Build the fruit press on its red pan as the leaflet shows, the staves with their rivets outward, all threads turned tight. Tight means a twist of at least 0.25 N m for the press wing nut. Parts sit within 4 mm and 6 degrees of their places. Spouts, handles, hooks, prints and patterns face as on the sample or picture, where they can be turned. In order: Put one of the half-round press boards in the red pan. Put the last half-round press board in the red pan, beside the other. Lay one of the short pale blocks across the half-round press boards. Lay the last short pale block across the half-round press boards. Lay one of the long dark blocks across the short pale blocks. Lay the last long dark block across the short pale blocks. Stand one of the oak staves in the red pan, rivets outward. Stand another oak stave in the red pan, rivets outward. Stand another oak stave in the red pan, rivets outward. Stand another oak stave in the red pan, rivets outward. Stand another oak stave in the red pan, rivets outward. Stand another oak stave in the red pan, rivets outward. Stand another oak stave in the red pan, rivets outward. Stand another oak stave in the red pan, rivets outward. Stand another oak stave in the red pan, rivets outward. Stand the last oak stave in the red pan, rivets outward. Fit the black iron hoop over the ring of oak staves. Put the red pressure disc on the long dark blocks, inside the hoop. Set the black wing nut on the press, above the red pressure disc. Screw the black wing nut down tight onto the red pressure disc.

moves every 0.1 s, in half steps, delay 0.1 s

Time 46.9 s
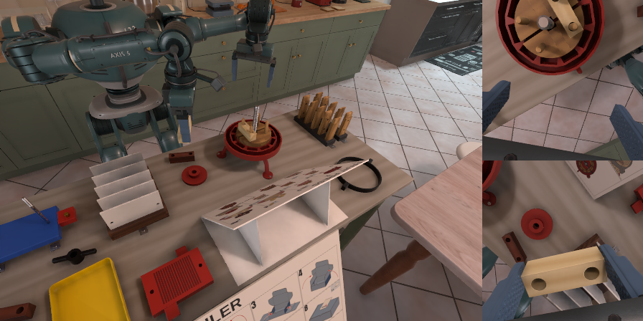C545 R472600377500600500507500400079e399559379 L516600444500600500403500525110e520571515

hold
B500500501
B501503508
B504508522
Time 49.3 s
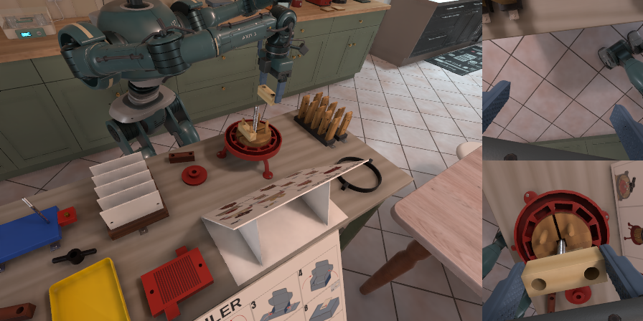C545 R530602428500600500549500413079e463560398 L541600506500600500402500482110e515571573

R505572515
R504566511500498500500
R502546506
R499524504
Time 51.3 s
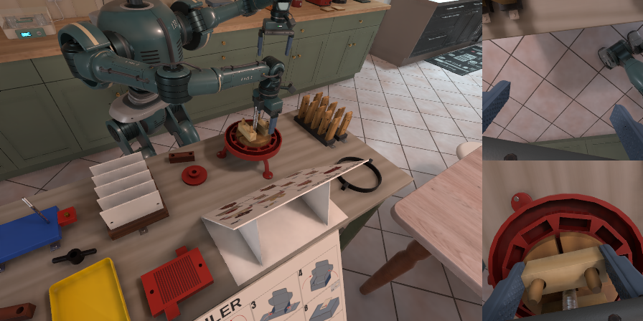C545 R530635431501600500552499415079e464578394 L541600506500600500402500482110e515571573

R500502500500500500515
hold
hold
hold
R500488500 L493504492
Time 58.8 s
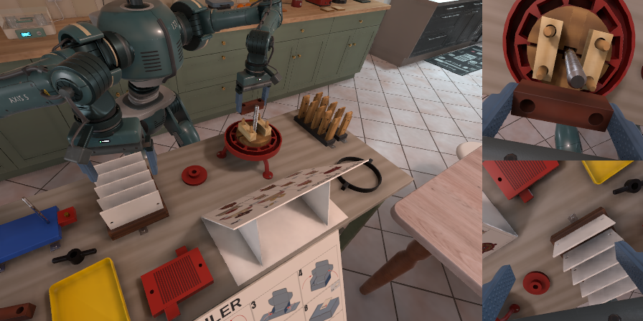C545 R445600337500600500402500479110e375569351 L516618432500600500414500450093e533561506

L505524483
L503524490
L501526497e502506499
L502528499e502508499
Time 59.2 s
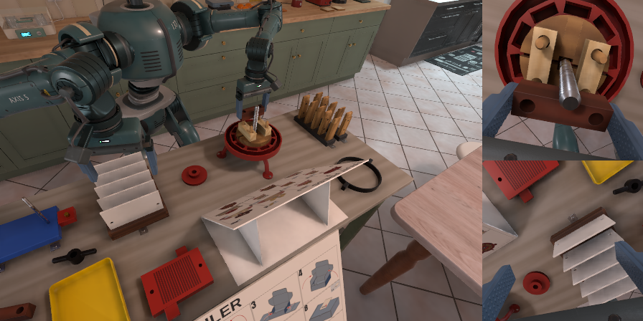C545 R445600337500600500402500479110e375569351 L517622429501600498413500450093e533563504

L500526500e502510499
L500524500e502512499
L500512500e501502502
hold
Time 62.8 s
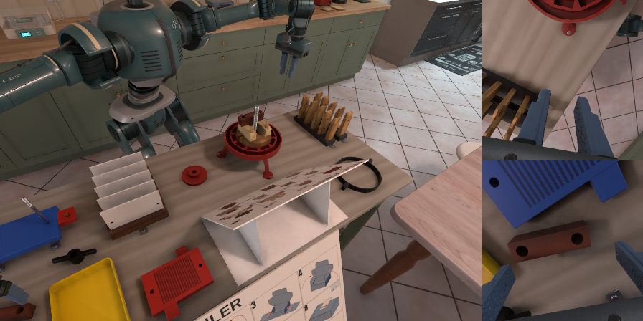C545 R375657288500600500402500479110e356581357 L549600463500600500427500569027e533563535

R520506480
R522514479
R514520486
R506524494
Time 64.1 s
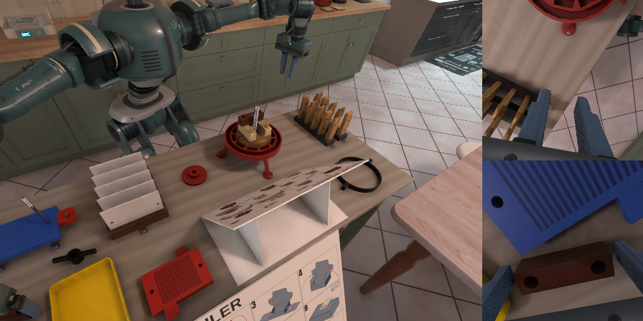C545 R379666284500600500402500480108e366584353 L549600463500600500427500569027e533563535

R499500498500500500460
R500500500500500500490
R500500500500500500490
R500496500500500500490
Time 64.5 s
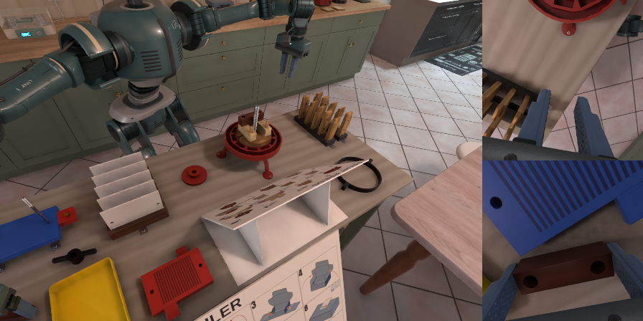C545 R379666284500600500402500480093e366584353 L549600463500600500427500569027e533563535

R500478500
R503456503
R511430513
R522414526502498499500
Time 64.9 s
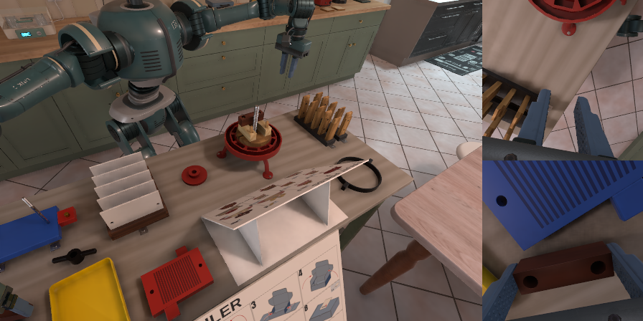C545 R379662284500600500402500480093e364583354 L549600463500600500427499569027e533563535

R541422549502494499500
R559438568503490501500
R567452580501488502500
R570458583502488499500
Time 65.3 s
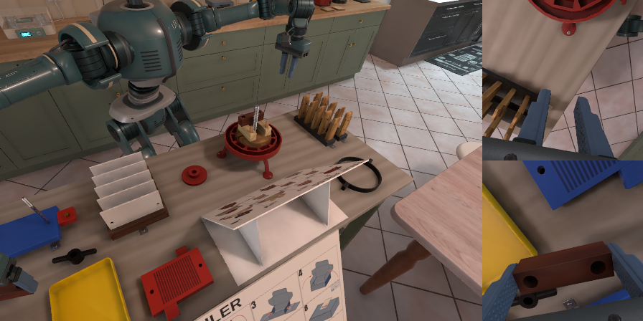C545 R387645293500600499403499476093e353580359 L549600463500600500427499569027e533563535

R571458585502488499500
R574458586504488499500
R574460586502488499500
R573460584502488499500
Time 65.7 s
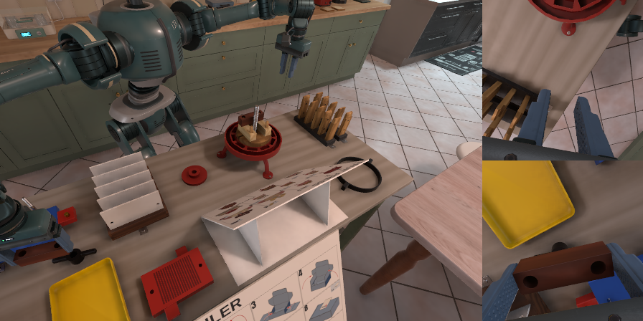C545 R402636311499600499405499468093e348580363 L549600463500600500427499569027e533563535

R574460586502488499500
R574464586504488499500
R575466590504488499500
R574468588502488499500
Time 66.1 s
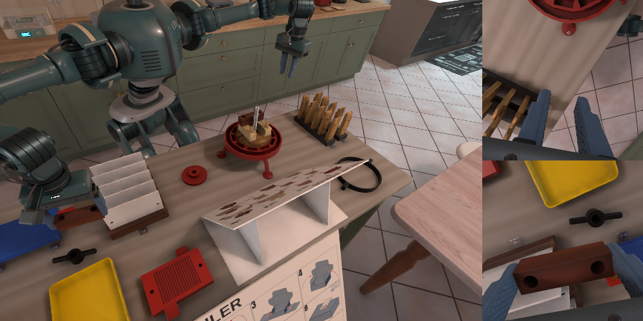C545 R417627328500600499408499460093e350579361 L549600463500600500427499569027e533563535

R576468587502488499500
R574468588503488501500e556478471 Le500502500
R574468588502488499500
R574468586500488500500
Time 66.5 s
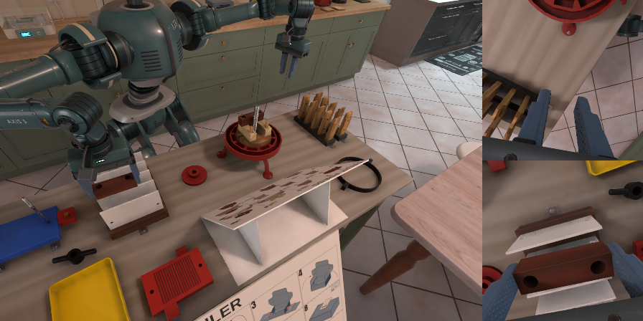C545 R433621347500600500412499452093e359577356 L549600463500600500427500569027e533563535

R574470588502488499500
R573468584502488499500e582466481
R572468587502488499500e591464486
R572468587500488500500e597462492
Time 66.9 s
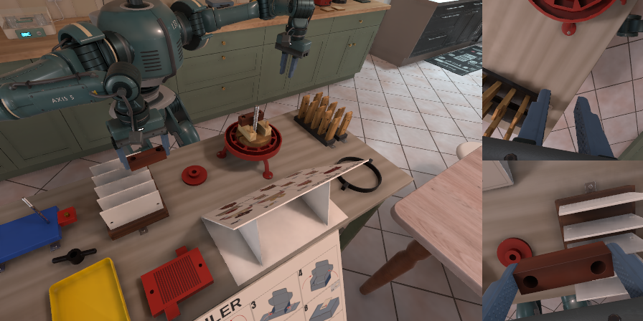C545 R449614365500600500417500445093e376570351 L549600463500600500427499569027e533563535

R574468588500488500500e604460501
R576466587500488500500
R574468588502488499500
R572468587501488497500
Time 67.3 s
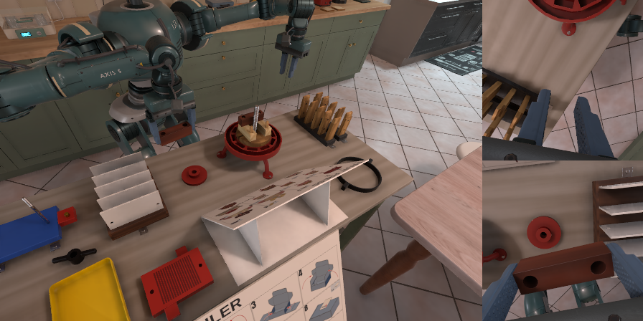C545 R464607383499600499422499437093e398562350 L549600463500600500427500569027e533563535

R571468585501490497500
R570468583500490500500e597464544
R564472577500490500500e585466546
R552482562499490498500e566478542
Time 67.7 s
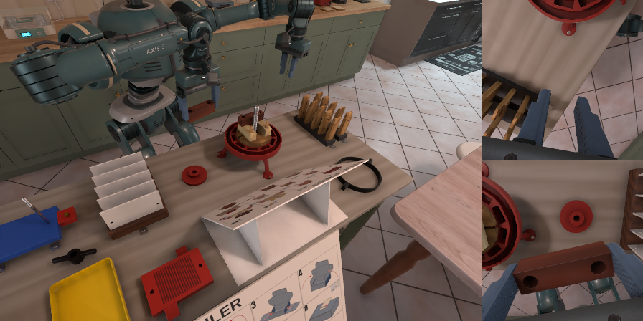C545 R479600401499600500427499431093e420555357 L549600463500600500427500569027e533563535

R534500541
R518514521
R506514506
hold
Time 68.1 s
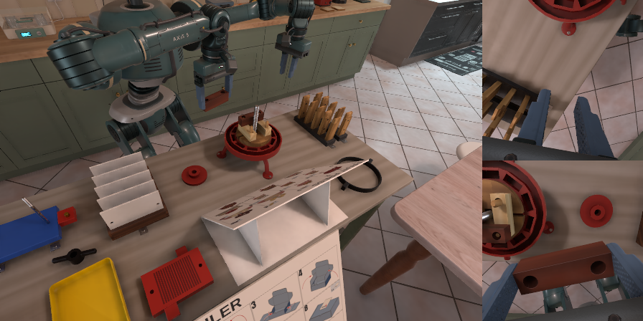C545 R488600411500600499430500428093e430553363 L549600463500600500427499569027e533563535

hold
hold
hold
B501502498
B503506495
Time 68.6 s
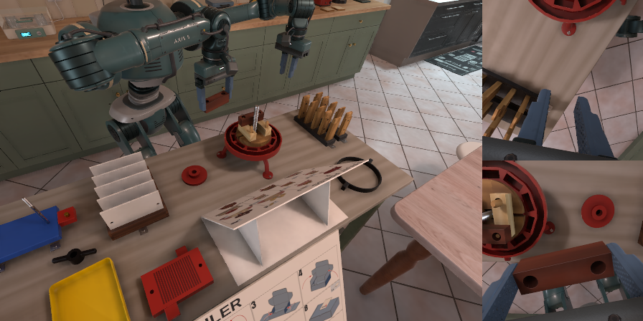C545 R488600411500600499430500428093e430553363 L549600463500600500427500569027e533563535

B506512492
L501502502 B508517489
B510521486
B512525483
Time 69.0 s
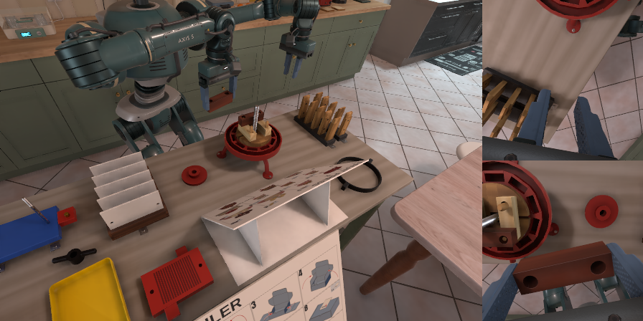C545 R491600412500600499429500430093e432553365 L553601462500600500429500571027e538563534

B514529481
B516532479
B518534477
B519535476
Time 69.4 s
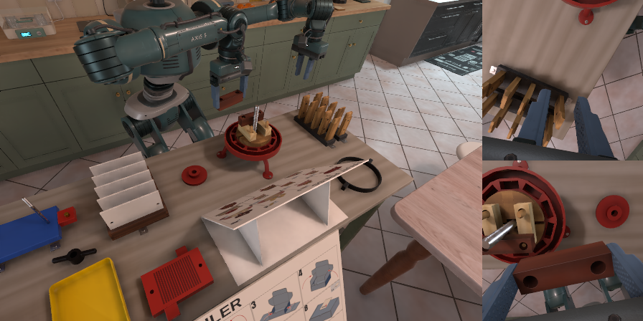C545 R499600414500600499425500434093e437553371 L564601461500600500433500574027e553563534

B519537475
B519538474
B519538474
B519537475
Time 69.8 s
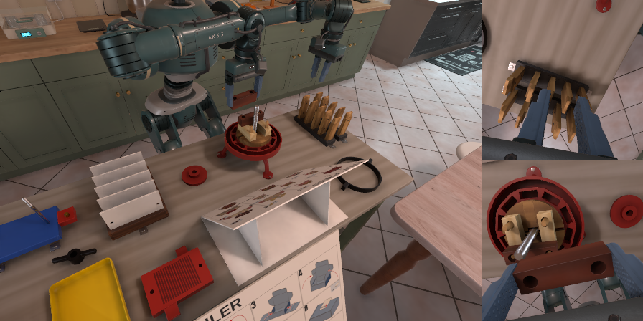C545 R510600416500600499420500440093e445553377 L578601458500600500439499579027e572563532

B518536476
B517534477
B516532479
B515529480
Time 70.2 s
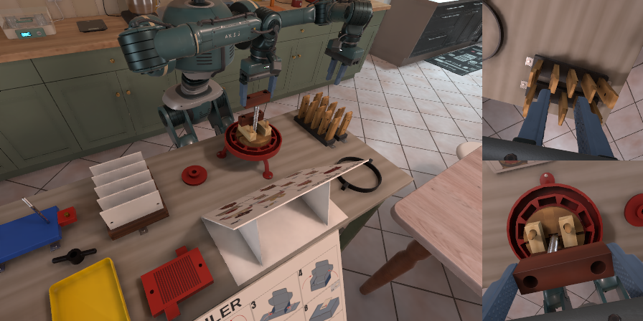C545 R520600418500600499416500446093e453553383 L591601454500600500445499583027e590563528

B513525483
B510521486
B508517488
R500500500500498500500 B506513491
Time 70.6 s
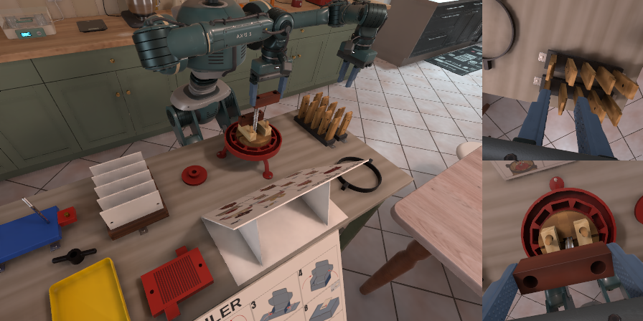C545 R527600418500600499413500450093e459553387 L600601451500600500449499586027e604563525

B504508495
hold
hold
R497502499
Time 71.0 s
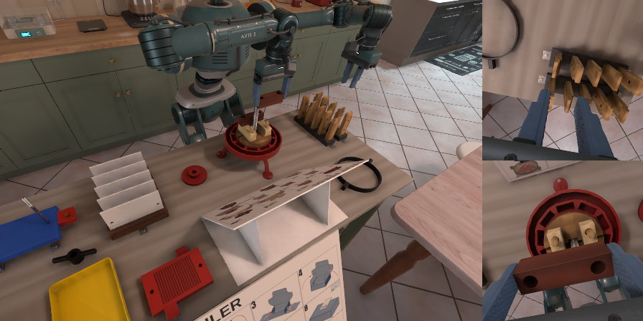C545 R530600418500600499413500450093e461553388 L603601450500600500450499587027e608563523

R495516498
R492534496
R487556494
R482568492500498500500
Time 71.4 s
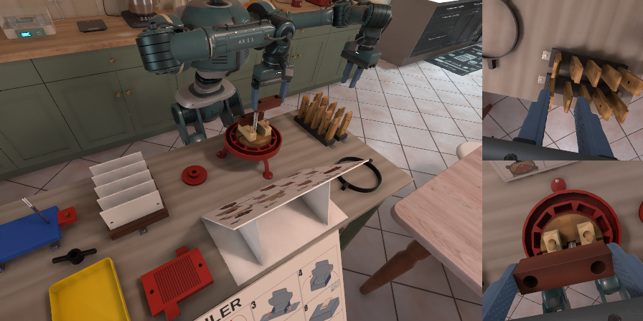C545 R528605417500600499413500450093e460555388 L602601450500600500450500587027e608563523

R487562492
R492544496
R497522499
hold
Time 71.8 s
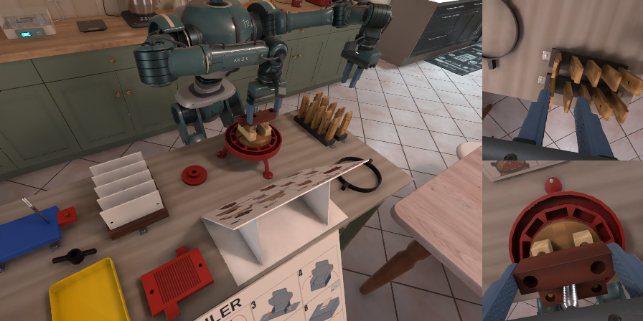C545 R526617416500600500414500450093e457561385 L602601450500600500450500587027e608563523

hold
hold
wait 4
R499508509497500499500
R497518516497500497500
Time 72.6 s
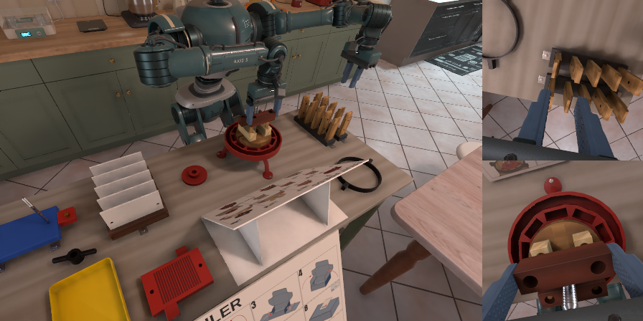C545 R526617416500600499414500450093e457562385 L602601450500600500450500587027e608563523

R495524515
R496524508
R499526503500500500500
R500526500e504504501
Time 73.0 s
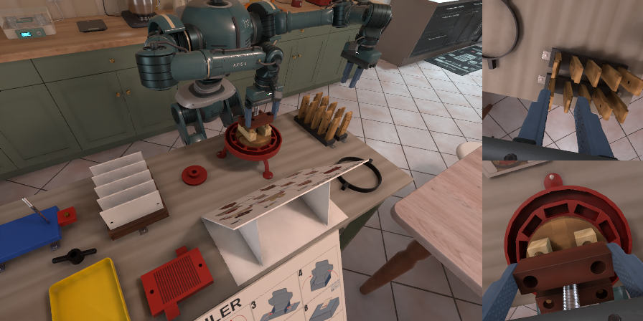C545 R525622419501600498414500450093e458563385 L602601450500600500450500587027e608563523

R500526500
R500522500
R498514501
hold
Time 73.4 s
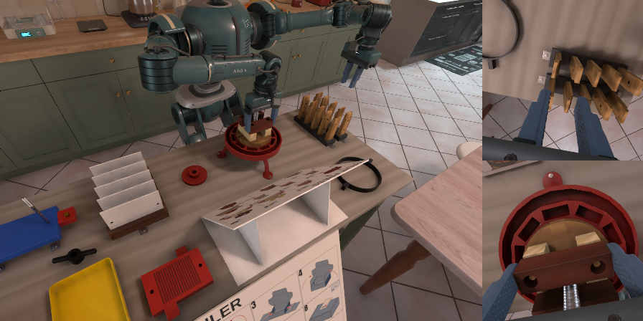C545 R525627419501600498414500450093e458565385 L602601450500600500450500587027e608563523

hold
R500502500500500500515
hold
hold
hold
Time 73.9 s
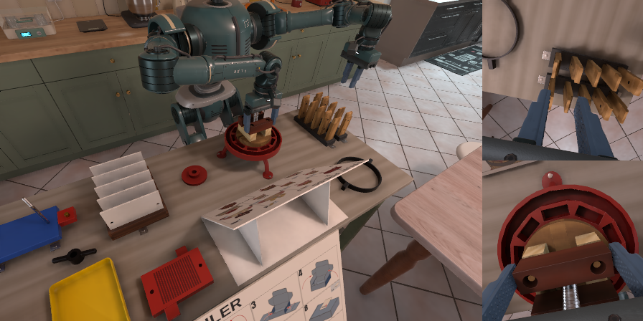C545 R525627419501600498414500450103e459565385 L602601450500600500450500587027e608563523

hold
hold
R500488500 L502510499
R500468500 L504528499
R499444496500498500500 L508556499
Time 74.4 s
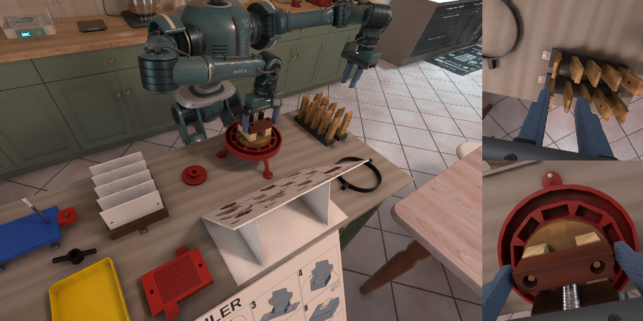C545 R525627419501600498414500450108e458565385 L602601450500600500450500587027e608564524

R497422491500496500500 L514580497
R488414472500490500460 L516596496
R475430448500478500460 L515600495
R465452426501468502460 L511586496499500498500e503526501
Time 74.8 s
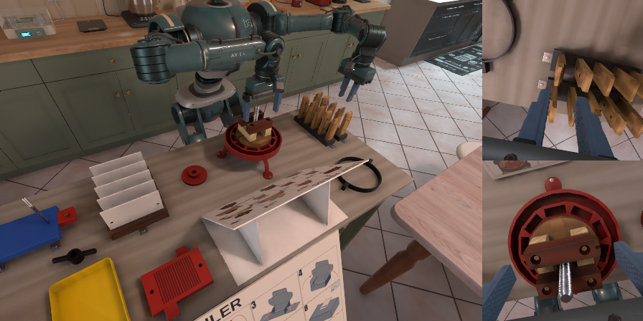C545 R524612416502600497416500446105e455559385 L605617449499600500450499587027e609570524

R456468407501464502460 L508566497
R452476403501462502460e435506496 L504534499
R451480399501458502460
R451478401500458500467 L500502500
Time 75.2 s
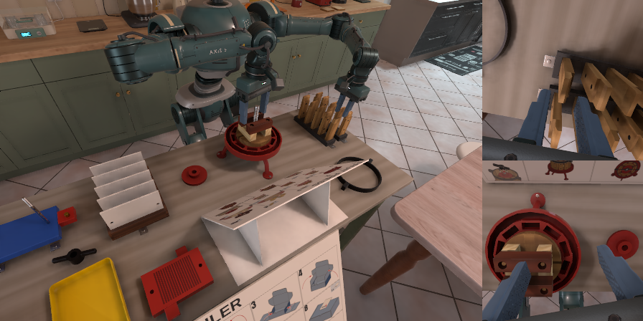C545 R515604398501600498432500427069e441560384 L607631449500600500450500587027e610575524

R451478401500458500500
R451478399498458501500
R452480398499458503500
R453480400499458503500e478500504
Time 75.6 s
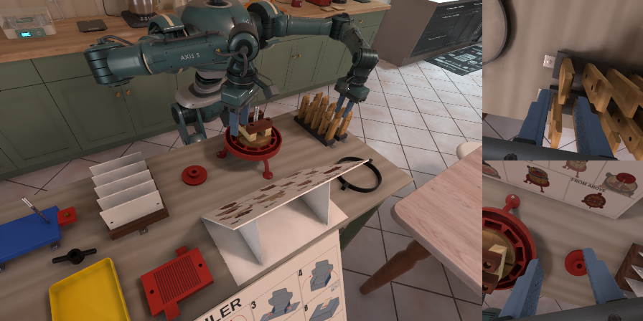C545 R505599377501600499456500410040e431562384 L607631449500600500450500587027e610575524

R451478401500458500500e486496503
R451476401500458500500e494494502
R451478399498458501500e503492501
R454480402498460501500
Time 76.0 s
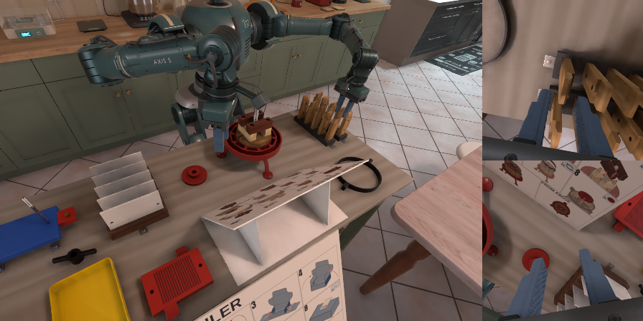C545 R494594356501600500485500401036e428562385 L607631449500600500450500587027e610575524

R454482402498460501500
R460496414498464501500
R471522436498472501500
R482540457499482503500
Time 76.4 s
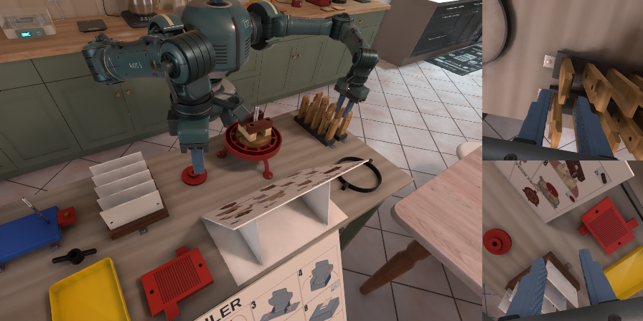C545 R484591336501600500513500401036e432561385 L607631449500600500450500587027e610575524

R493546479
R500536494498498501500
hold
hold
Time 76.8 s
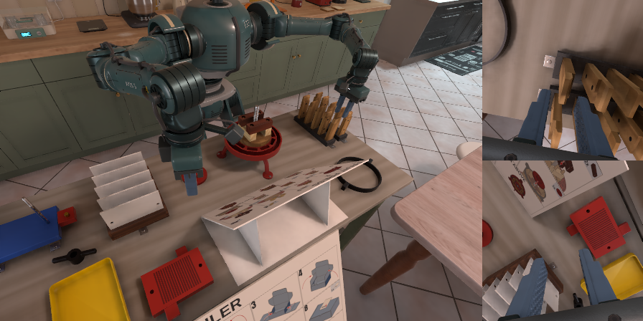C545 R482599331500600500521500402036e432565384 L607631449500600500450500587027e610575524

hold
R500500500
hold
R498502501 L502500499
hold
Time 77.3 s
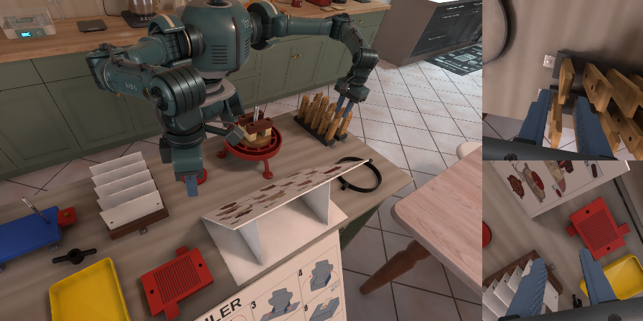C545 R482600331500600500521500402036e432565384 L607631449500600500450500587027e610575524

hold
hold
L496520501499500498500
L492540501
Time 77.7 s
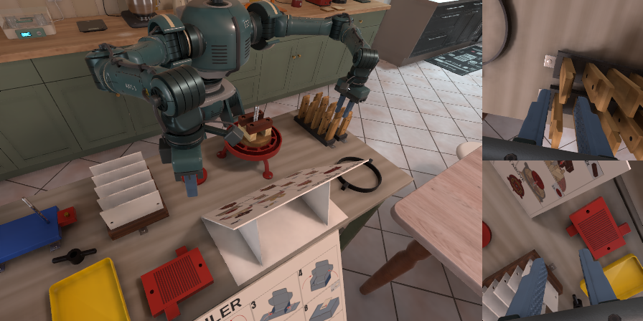C545 R482600331500600500521500402036e432565384 L607631449500600500450500587027e610575524

L494548502501500497500
L498542501501500497473
L500526500
hold
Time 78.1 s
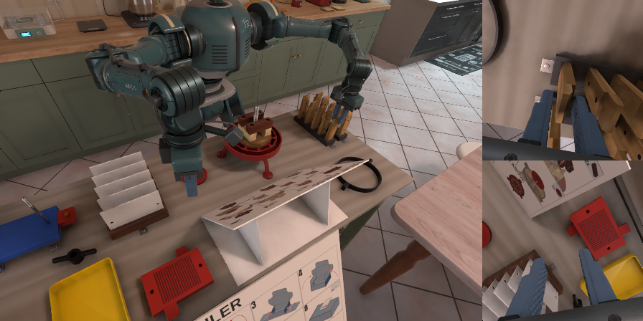C545 R482600331500600500521500402036e432565384 L606640449502600500450501587018e610578524

L500500500
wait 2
L500496500
L500478500
L497456497498498501500
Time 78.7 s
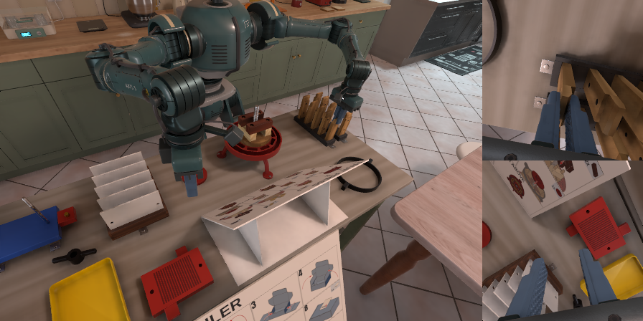C545 R482600331500600500521500402036e432565384 L606640449502600500450501587008e610579524

L484436486500492500500
L469428473500482500500e495464470
R499500498 L447438453501470502500
L429456439501458502500
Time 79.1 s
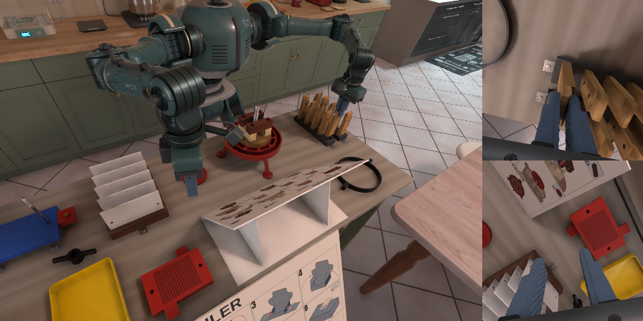C545 R482600331500600500521500402036e432565384 L603629446502600500445501583008e609574522

L417468428501452502500
L417472428500450500500
L412472428500448500500e468480412
L415474429500450500500e463478416
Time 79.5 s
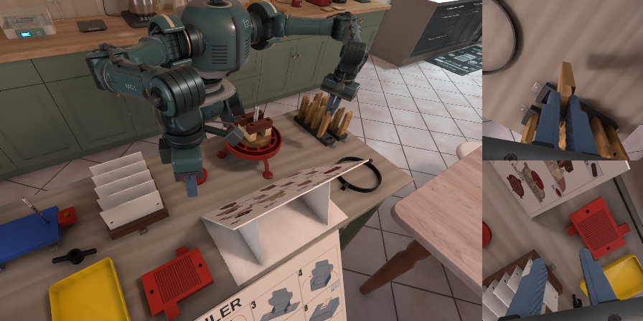C545 R482600331500600500521500402036e432565384 L586621433501600500421501561008e605570506

L415476429500450500500e456476418
L411476430498448501500e450478420
L408476433500448500500e446482426
L405476439501450502500e439482426
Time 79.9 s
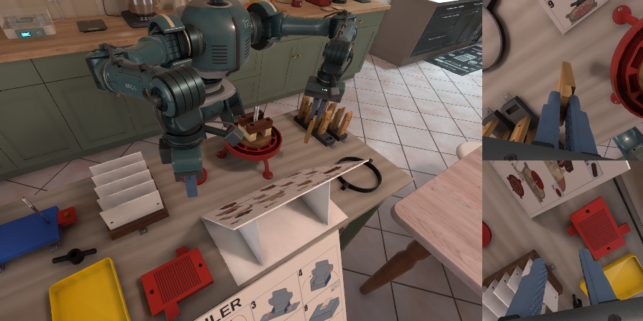C545 R481600331500600500521500402036e432565384 L567616418501600500404501528008e596565488

L405478443501450502500e435482432
L405478443500450500500e428482437
L402478446500450500500
L399480451500448500500
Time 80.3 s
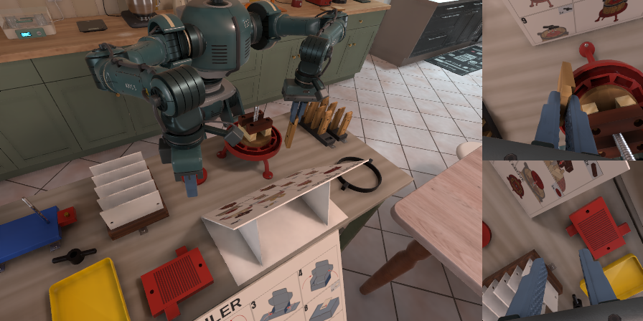C545 R482600331500600500521500402036e432565384 L547611406500600501400500491008e581561473

L395484463498448501500
L390486478498448501500
L392486501500448500500e438480476
L395486521501448502500e453476487
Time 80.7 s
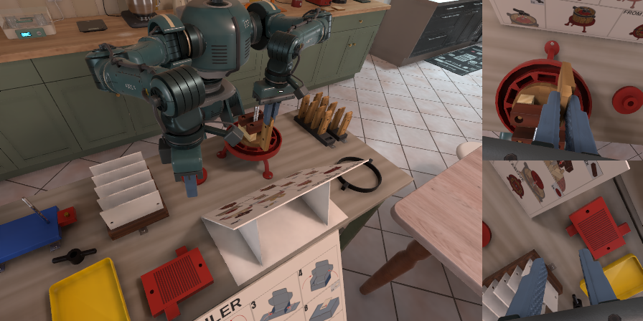C545 R481600331500600500521500402036e432565384 L525607399500600500411500455008e565559463

L416492539500456500500e478480497
L444502544500466500500e497486503
L469516532501478502500
L488528515503490501500
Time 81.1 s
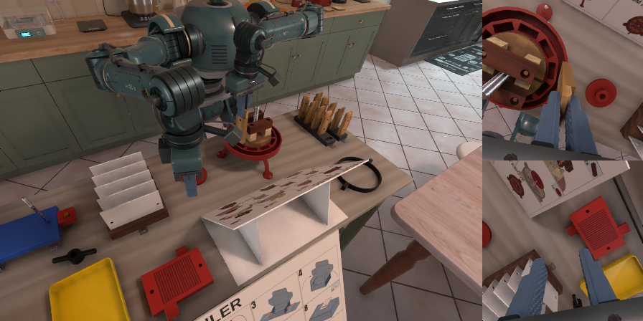C545 R481600331500600500521500402036e432565384 L507606406500600499429500429008e558555461

L497522503
L498510501500500500500
hold
hold
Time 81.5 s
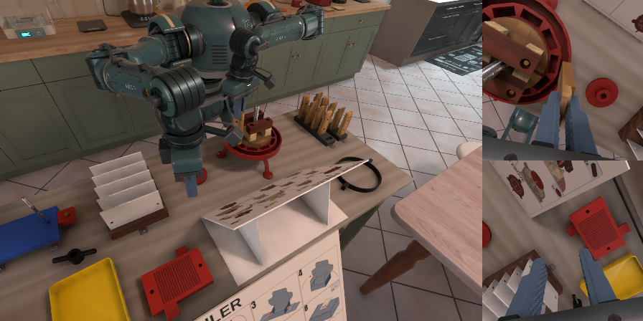C545 R481600331500600500521500402036e432565384 L505610408500600500433500426008e559556461

L510510509
L515520518499500498500
L518524519
L514524516499498498500
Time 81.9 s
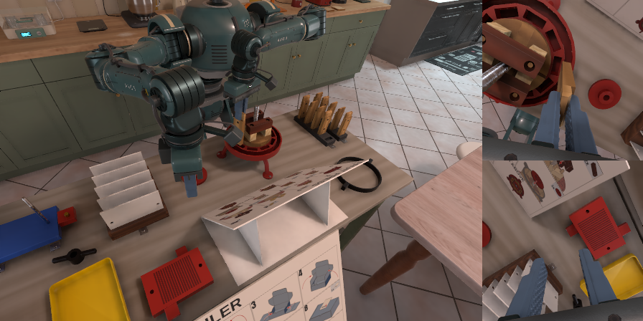C545 R481600331500600500521500402036e432565384 L507612409500600500433500426008e562557462

L508524510
L501524504
L500528500
L502530499
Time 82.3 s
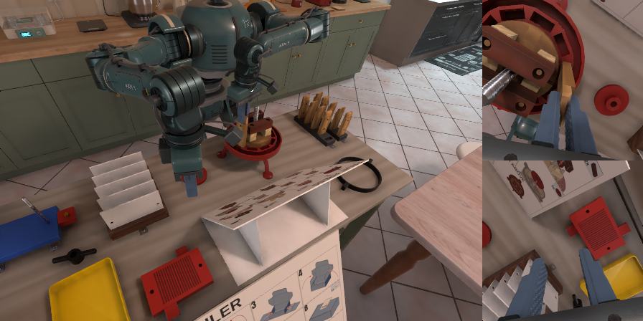C545 R481600331500600500521500402036e432565384 L509617412501600499433500425008e565559463

L502534499
L503536501
L502532499e497506497
L504528499501500497500e494504496
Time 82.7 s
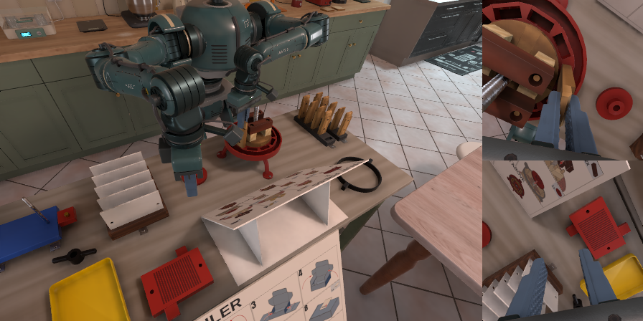C545 R481600331500600500521500402036e432565384 L509622412500600499433499426008e565562462

R501502497 L504530499
L504528499
L504516499
L502504499
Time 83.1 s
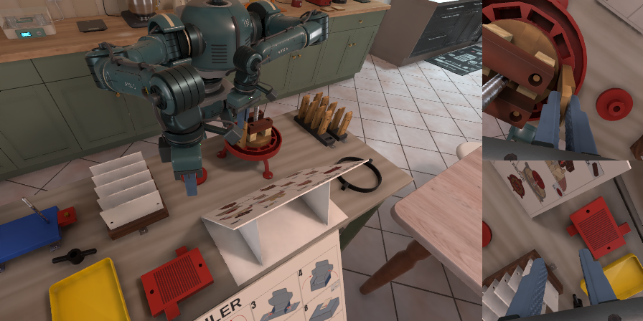C545 R481600331500600499521499402036e432565384 L509622412501600499433500425008e565561462

L502500499
hold
hold
hold
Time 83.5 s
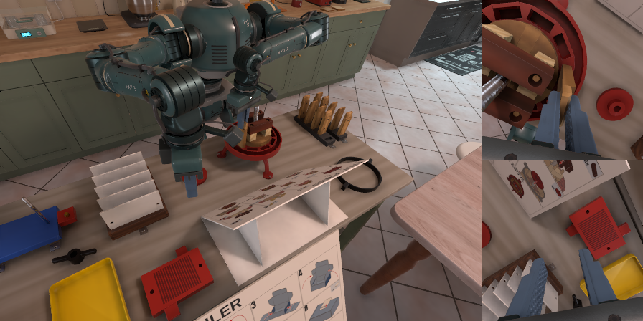C545 R482600331500600500521500402036e432565384 L509622412501600500433500425008e565561462

L503500501500500500512
hold
hold
hold
